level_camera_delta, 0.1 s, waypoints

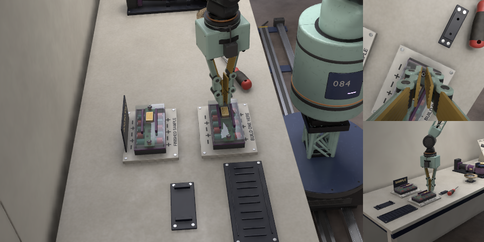R 64 862 1033, 1 100 0, 94 -1 34, 8. Camera 933, -4 68 73, 100 6 0

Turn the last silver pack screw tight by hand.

R500499500500559500492
